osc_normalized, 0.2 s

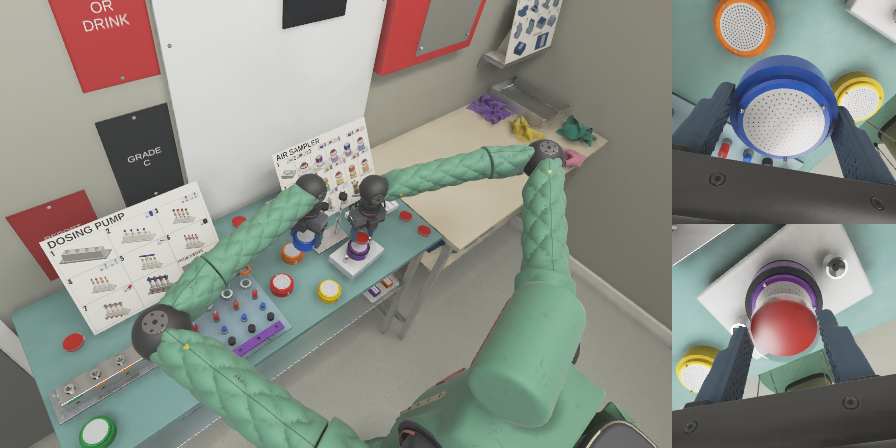R 651 -257 127, 0 0 -100, -26 -97 0, 53. L 723 -76 165, 0 0 -100, -93 -37 0, 75. Base. Camera 130 460 1152, 44 -49 -75, -64 -76 12

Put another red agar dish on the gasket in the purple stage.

[0.001, 0.001, -0.092, 0.000, 0.000, 0.000, 0.13, -0.002, 0.002, 0.000, 0.000, 0.000, 0.000, -0.24, 0.000, 0.000, 0.000]
